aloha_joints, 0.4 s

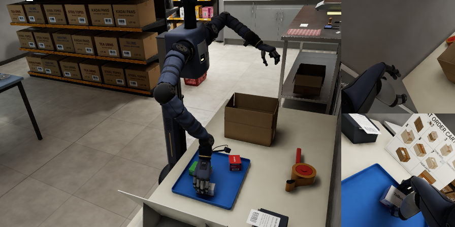R joints 60 76 -117 93 30 -57 139, 345 -575 799, 0 0 -100, 18 -98 0, 42, tips 15 17 125, 21 74 126, 4 74 126, -13 74 122, -28 77 109. L joints 31 95 -45 136 36 -34 59, 460 302 1112, 33 -9 -94, -91 24 -34, 50, tips 15 -14 125, 24 -79 125, 6 -79 125, -10 -40 66, -21 -39 60. Torso joints 809. Base. Camera 723 -1507 1786, -43 76 -49, 89 45 -9
[0.545, 1.656, -0.784, 2.381, 0.623, -0.594, 1.037, 0.52, 0.015, -0.014, 0.125, 0.024, -0.079, 0.125, 0.006, -0.079, 0.125, -0.010, -0.040, 0.066, -0.021, -0.039, 0.060, 1.041, 1.319, -2.040, 1.624, 0.520, -0.995, 2.432, 0.44, 0.015, 0.017, 0.125, 0.021, 0.074, 0.126, 0.004, 0.074, 0.126, -0.013, 0.074, 0.122, -0.028, 0.077, 0.109, 0.809, 0.000, 0.000, 0.000]

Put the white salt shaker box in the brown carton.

[0.545, 1.656, -0.784, 2.382, 0.622, -0.593, 1.038, 0.53, 0.015, -0.014, 0.125, 0.024, -0.079, 0.125, 0.007, -0.079, 0.125, -0.010, -0.040, 0.066, -0.021, -0.039, 0.060, 1.041, 1.319, -2.040, 1.624, 0.520, -0.995, 2.432, 0.25, 0.017, 0.043, 0.118, 0.021, 0.062, 0.122, 0.004, 0.068, 0.123, -0.013, 0.069, 0.122, -0.028, 0.071, 0.109, 0.809, 0.000, 0.000, 0.000]
